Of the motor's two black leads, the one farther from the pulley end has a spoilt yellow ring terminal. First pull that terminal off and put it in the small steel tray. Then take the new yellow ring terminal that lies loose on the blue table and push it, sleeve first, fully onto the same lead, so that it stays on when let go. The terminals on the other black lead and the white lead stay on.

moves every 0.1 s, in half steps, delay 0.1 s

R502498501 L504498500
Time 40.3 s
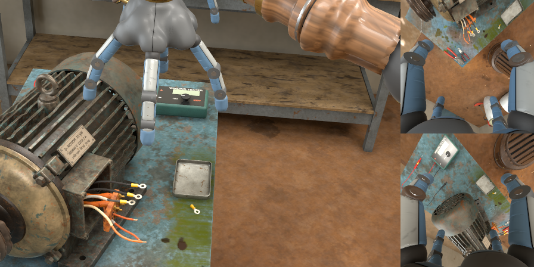C535 R493662603500600500495500400195t500390679i609500679m500609679r391500679e578606663 L491637467500600500505500600195t500610679i610500679m500390679r390500679e576582406

Li503500499r497500499
R504498500 L502498501i513500495r487500495
Li523500489r477500489
Li529500483r471500483
Li523500484r477500484
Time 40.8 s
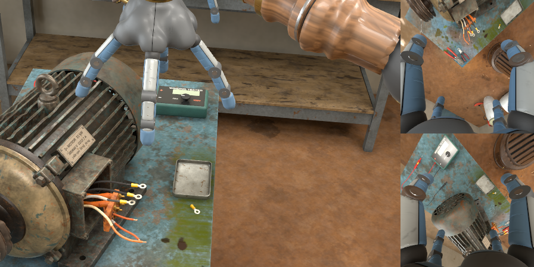C535 R493662603500600500495500400195t500390679i609500679m500609679r391500679e578605663 L491637467500600500505500600195t500610679i627500672m500390679r373500672e576582406

hold
Li505500495r495500495
Li505500496r495500496
Li504500496m500501500r496500496
L503508508499502502500t500494500i504500496m500506500r496500496
L502522521498504505500t500488500m500511500
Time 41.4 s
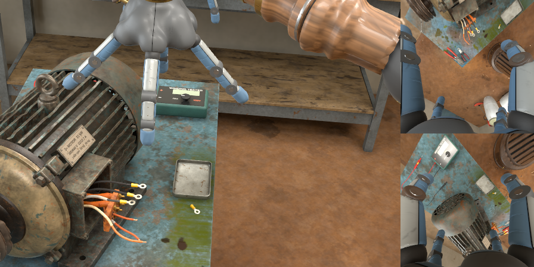C535 R493662603500600500495500400195t500390679i609500679m500609679r391500679e578606663 L491637467500600500505500600195t500609679i643500661m500391679r357500660e576582406

L501542536495508506500t500488500m500511500
L499556550492512507500t500491500m500511500
L498566558491512511500t500494500m500511500
L499570561491512511500t500495500m500511500
L500570562491514511500t500495500m500511500
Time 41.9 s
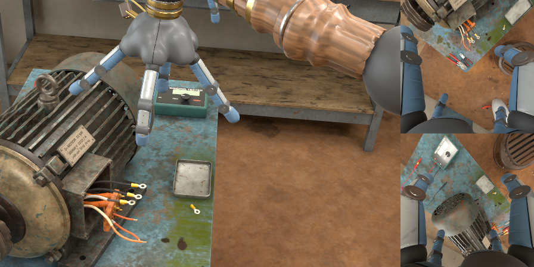C535 R493662603500600500495500400195t500390679i609500679m500609679r391500679e578606663 L490652478493599493513508599164t500593679i641500662m500409679r359500662e572586410

L500570562491514511500t500493500m500511500
L499570561491514511500t500493500m500511500
L498572558491514511500t500492500m500511500
L498570558491512511500t500492500m500512500
L500568557491512509500t500492500m500512500
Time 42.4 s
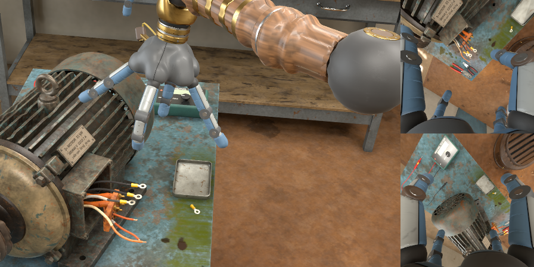C535 R493662603500600500495500400195t500390679i609500679m500609679r391500679e578605663 L488672495482597485525519595137t500582679i641500662m500426679r359500662e564593420

L502558549492512507500t500492500m500512500
L500542538492510507500t500492500m500512500
R503498499 L501524522t500492500m500512500
L504510506t500489500m500512500
L503500499t500488500m500513499
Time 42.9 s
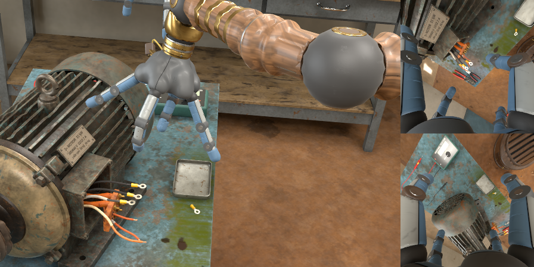C535 R493662604500600500495500400195t500390679i609500679m500609679r391500679e578605663 L487685505476595480531527591106t500569679i641500662m500444679r359500662e558598430

Lt500488500m500513494
Lt500487499m500512489
Lt500487499m500511486
Lt500487496m500511490
L503496497t500488492m500511495
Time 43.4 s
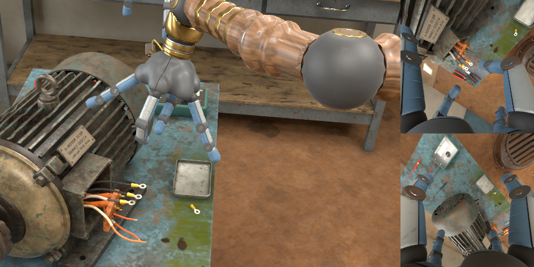C535 R493662603500600500495500400195t500390679i609500679m500609679r391500679e578606663 L487685505475595480531527591065t500549678i641500662m500464666r359500662e558599430

Lt500490489m500511498
Lt500489488m500511499
Lt500489492m500506499
Lt500492496m500505500
Lt500494499m500504500
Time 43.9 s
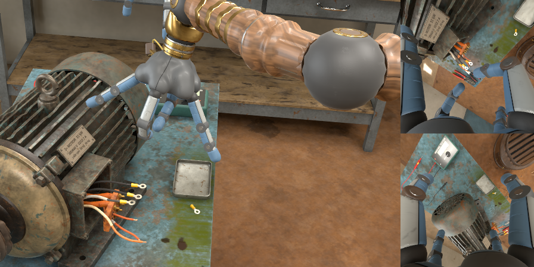C535 R493662603500600500495500400195t500390679i609500679m500609679r391500679e578606663 L487684505475595480531527591032t500530663i641500662m500478663r359500662e558598430

Lt500496500
Lt500496500
Lt500494500
Lt500495500
Lt500498500
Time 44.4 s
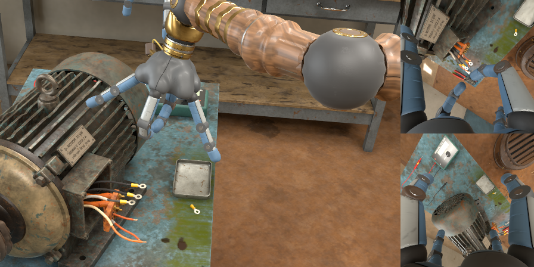C535 R493662603500600500495500400195t500390679i609500679m500609679r391500679e578606663 L487684505475595480531527591021t500522663i641500662m500482663r359500662e558598430

L503504499496500505500t500498498i504500497m500505497r497500497
L504516500491500509500t500499499i505500496m500502499r495500496
L507528499488500517500t500496498i502500498m500504497r497500497
L505540498484500521500t500495497i495500504m500506496r501500501
L505546498479500526500t500499501i503500497m500497501r495500496e485524533
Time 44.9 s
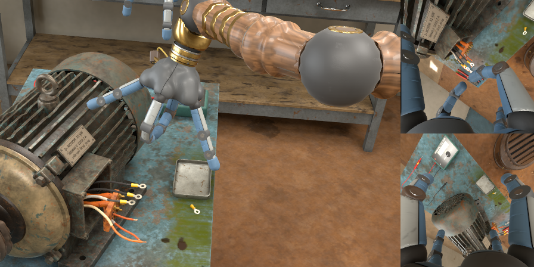C535 R493662603500600500495500400195t500390679i609500679m500609679r391500679e578606663 L487689504467591473527536589013t500518661i643500661m500485661r359500662e557599432

L507548499477500527500i505500496m500495503r495500496e483526543
L507548499477500527500i505500496
L505548498479502528500t500501501i504500496r497500497
L505548498479502528500
L506548496479500526500i502500498
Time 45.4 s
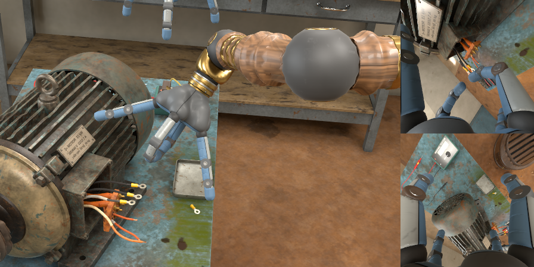C535 R493662604500600500495500400195t500390679i609500679m500609679r391500679e578606663 L487702504446572457516559579016t500518662i644500660m500482663r355500658e553604443

L505540498481500522500i505500496
L505532498485500518500
L505518498491500511500i502500498
L503506497
hold
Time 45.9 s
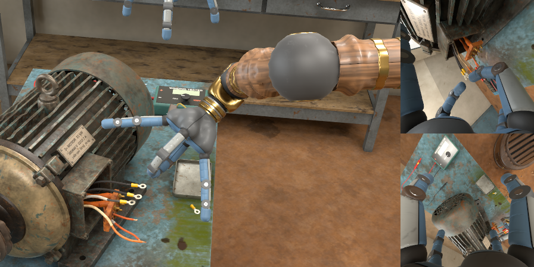C535 R493662604500600500495500400195t500390679i609500679m500609679r391500679e578606663 L488710503436556448505571570017t500518663i646500657m500482663r354500657e550612454

hold
L499498497
L486502492
L474508486
L471512482503500499500
L474514479
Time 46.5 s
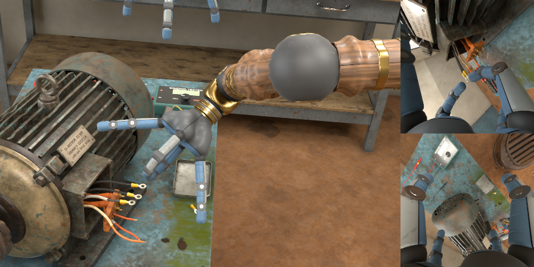C535 R493662604500600500495500400195t500390679i609500679m500609679r391500679e578606663 L484711502436556448506571570017t500518663i646500657m500482663r354500657e550613454

L481514480
L485510484
L493504490
L500500496
hold
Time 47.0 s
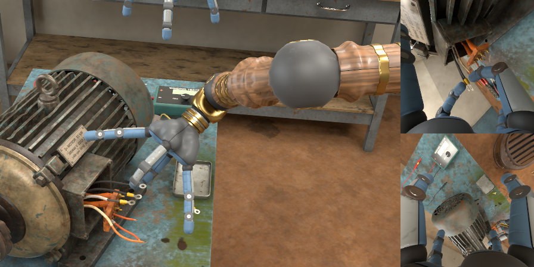C535 R493662603500600500495500400195t500390679i609500679m500609679r391500679e578606663 L479715498436557448506571571017t500518663i646500657m500482663r354500657e551614453

Lt500497500m500502500
Lt500495500m500505500
Lt500495500
Lt500495500m500505500
Lt500495500m500505500
Lt500495500m500505500
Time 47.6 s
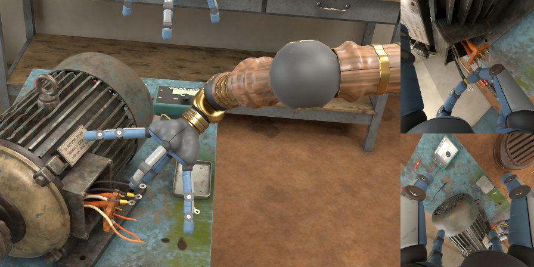C535 R493662603500600500495500400195t500390679i609500679m500609679r391500679e578606663 L479715498436557448506570571006t500512663i646500657m500486663r354500657e551614453

Lt500500499m500501499
Lt500498497i496500504m500505495r505500504
Li493500506r507500506
Lt500497498i492500506m500505497r508500506
Li493500506m500504498r508500506
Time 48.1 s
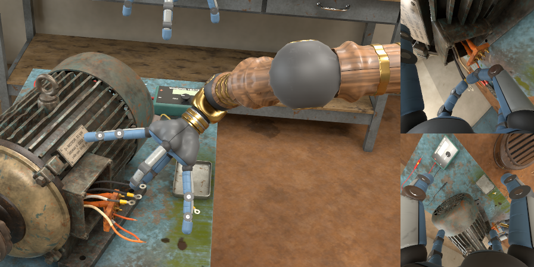C535 R493662603500600500495500400195t500390679i609500679m500609679r391500679e578606663 L479715498436557448506570571003t500511663i643500660m500488662r358500660e551614453

Li492500506r508500506
Li493500505r507500505
Lt500496497i499500501m500507495r507500505
Lt500491494m500514490
Lt500486489i506500496m500521483r505500503
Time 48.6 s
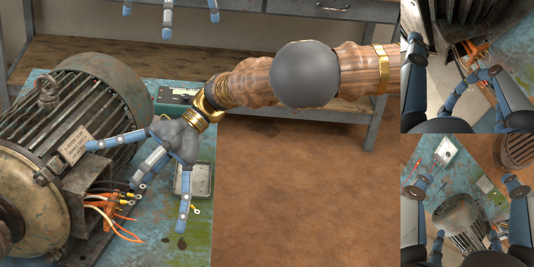C535 R493662604500600500495500400195t500390679i609500679m500609679r391500679e578606663 L479715498436557448506570571003t500511663i629500671m500489663r369500669e551614453

L510498498t500485487i500500499m500522480r506500504
L519498498t500488491i497500502m500518486r508500504
L524498496t500492494i495500504m500512491r508500504
L528498495t500494495i492500505m500510492r506500503
L537498495i496500503m500511492r506500503
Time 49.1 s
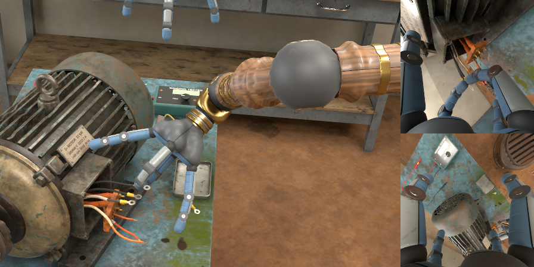C535 R493662604500600500495500400195t500390679i609500679m500609679r391500679e578606663 L482715498436557449506570571000t500509662i631500669m500489662r379500675e551614452

L542498495i500500499
L528498497500498500500
L510498498r501500500
hold
hold
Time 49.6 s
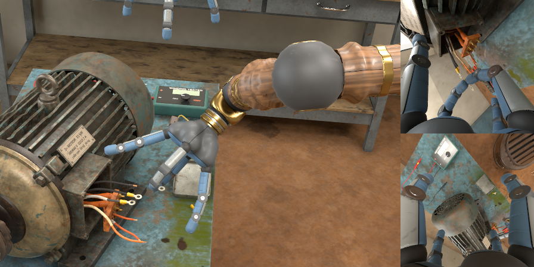C535 R493662603500600500495500400195t500390679i609500679m500609679r391500679e578606663 L489714497436557448505570571000t500509662i623500675m500490662r385500677e551614450

L513508515502502495500
L528518535504504486500
L539528555507506479500e498526519
L546534567510508474500e498528519
L550538573512510470500e497528525
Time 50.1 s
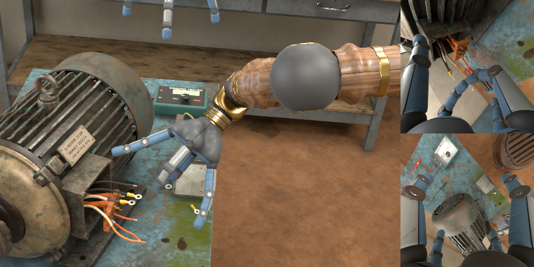C535 R493662603500600500495500400195t500390679i609500679m500609679r391500679e578605663 L494719505441564452514567573000t500509662i623500675m500490662r385500677e551616452

L550538573512510470500t500492494m500512491e498530523
L550538573513512471500t500491493m500514489
L550540573513512471500i506500496m500513490
L547538574513512471500t500493494m500512491
L544540577515512472500t500493495m500511492
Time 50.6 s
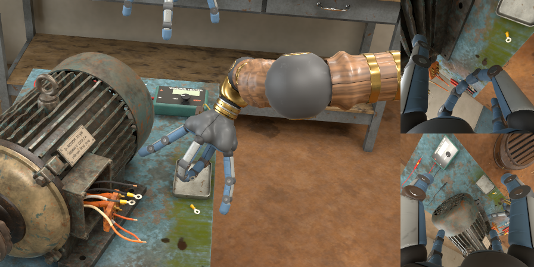C535 R493662604500600500495500400195t500390679i609500679m500609679r391500679e578606663 L508730526457583465538552576000t500509662i623500675m500490662r385500677e550623459

L534540579517512473500t500492494m500513490
L526542582517512473500t500490492m500515488
L514540585517514473500t500489491m500517486
L502540587518514475500t500487489m500519483
L489542585520514476500t500486488m500521481e513558554
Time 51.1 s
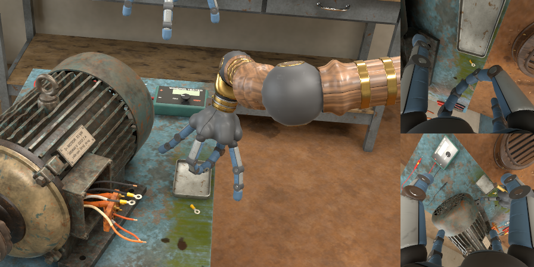C535 R493662604500600500495500400195t500390679i609500679m500609679r391500679e578606663 L516743550478596481558528576000t500509662i623500675m500490662r385500677e551633469

L481548579520514476500m500522480
L481558562519512478500t500485487m500523480
L485564542516512483500
L493554521510508492500
L498540504505502498500
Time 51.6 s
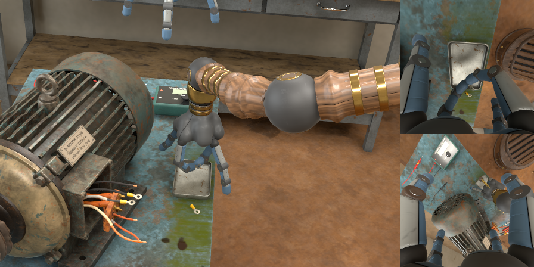C535 R493662604500600500495500400195t500390679i609500679m500609679r391500679e578606663 L513758570499600497571502571000t500509662i623500675m500489662r385500677e555647484

L499532497t500487489m499521482
L501528494t500490492i504500497m499516487r502500501
L502516496t500494495m500511492r503500501
Lt500493494i505500497m500512491r501500501
Lt500491493m500514489r499500500
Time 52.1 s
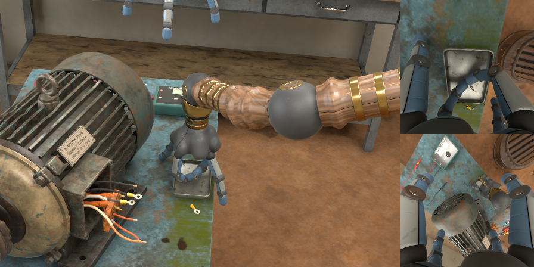C535 R493662603500600500495500400195t500390679i609500679m500609679r391500679e578605663 L512766571500600500571500570000t500509662i623500675m500489663r386500678e558653486

Lt500489491m500517486
Lt500491493i502500499m500514489
Lt500497498i499500501m500505497
Lt500501500i497500502m500499500r501500500
Lt500502500
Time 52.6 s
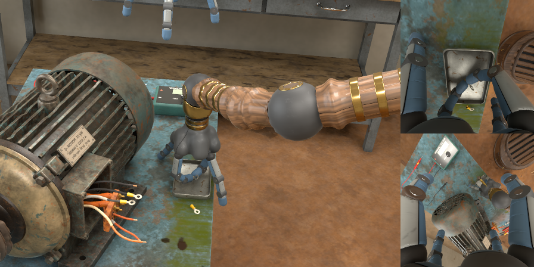C535 R493662604500600500495500400195t500390679i609500679m500609679r391500679e578606663 L512767571500600500571500570000t500509663i627500672m500489663r385500678e558653486

Lt500502499i498500501m500498499
Lt500502499m500498499
Lt500505500i502500498m500496500r491500496
Li513500491r483500491
Li520500485r483500491
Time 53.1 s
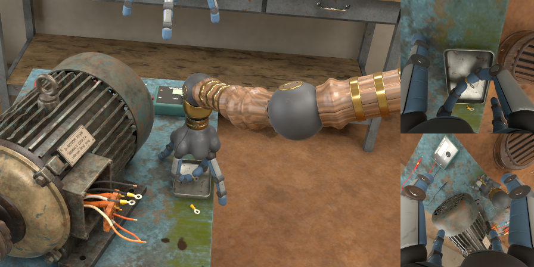C535 R493662604500600500495500400195t500390679i609500679m500609679r391500679e578606663 L512767571499600500571500570008t500514662i625500674m500486663r385500677e558653486

Li521500483r484500490
L503494499i507500494r485500489
L503476499i505500495r487500490
L502456495t500503500i505500496m500497500r491500493
L502442477500504500500t500507500i505500495m500493500
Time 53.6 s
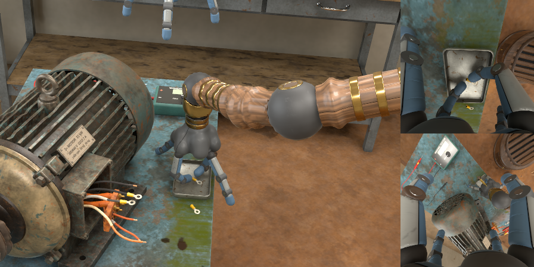C535 R493662604500600500495500400195t500390679i609500679m500609679r391500679e578606663 L513765571500600500571500570014t500517663i638500664m500484663r359500661e557652486

L505442456500508500500i505500496
L506466430501512498500i505500496
L510498412499512497500i505500496
L510514406499512497500i504500496m500499500
L510516410501510498500i502500498
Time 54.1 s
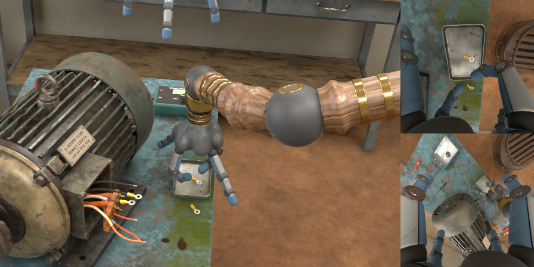C535 R493662603500600500495500400195t500390679i609500679m500609679r391500679e578606663 L514755557500600500577500564027t500523663i644500659m500477663r354500658e554645469

L509512427500508500500i502500498
L506508448498506499500i504500497e510510465
L506504472
Li502500498
hold
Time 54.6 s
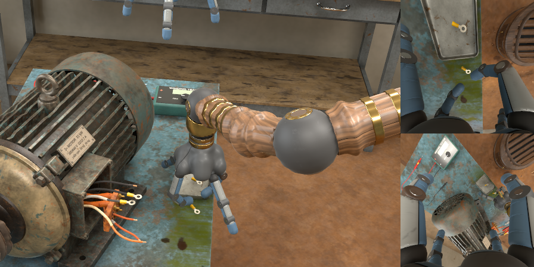C535 R493662603500600500495500400195t500390679i609500679m500609679r391500679e578605663 L515759540501600500581500559028t500523663i646500658m500476663r354500658e556646454

hold
L499516497500496500500
L500532496502492501500
L502538496502490501500
L502534496501492503500
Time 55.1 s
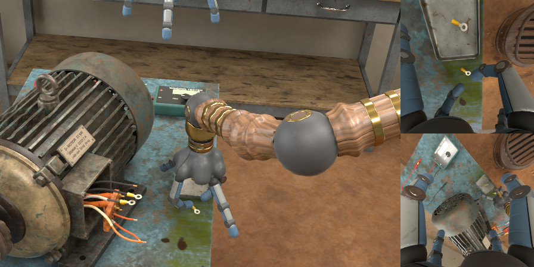C535 R493662604500600500495500400195t500390679i609500679m500609679r391500679e578606663 L515762540501600500579500561028t500523663i646500657m500476663r354500658e557648455

L502526496
L501516498
L503508499500500500500
hold
hold
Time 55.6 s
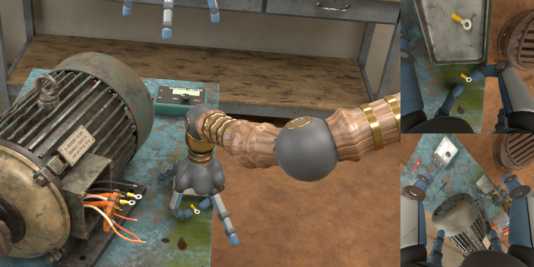C535 R493662604500600500495500400195t500390679i609500679m500609679r391500679e578606663 L515769540500600500577500564027t500523663i646500657m500477663r354500658e558652456

L502500496500494500500t500499499i499500501m500502499
L500500496500490500500t500494497i495500504m500509495r503500503
L498500495500486500500t500489493i493500506m500516489r506500505
L497498497502482501500t500486490i492500506m500521484r508500506
L499498497502482501500t500489493i492500506m500516489r508500506
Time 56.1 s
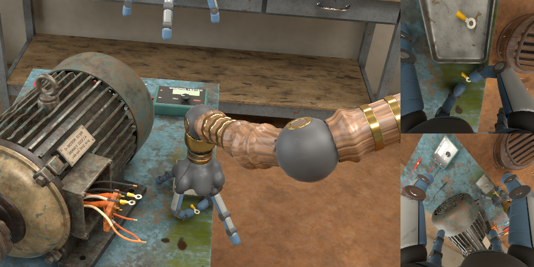C535 R493662604500600500495500400195t500390679i609500679m500609679r391500679e578606663 L515769539500600500572500569013t500517659i642500661m500485658r357500660e558652456

L501498498500486500500t500504507i506500495m500492510r494500495
L501498498500492500500t500504506i505500496m500494508r494500495
Lt500497500i497500502m500503501r502500501
Lt500503504i503500497m500495505r497500497
Lm500494505
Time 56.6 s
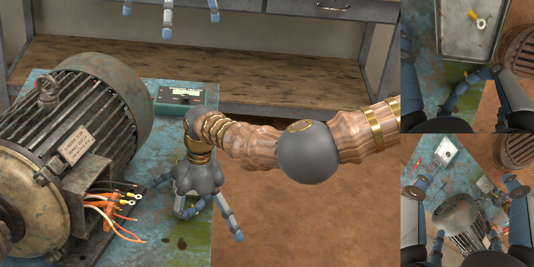C535 R493662604500600500495500400195t500390679i609500679m500609679r391500679e578606663 L514769539500600500564500577003t500513659i642500661m500490658r359500661e559653455

Lt500506505r494500495
hold
L503500499t500506504
L503496499t500506505
L503490499t500509505m500497500
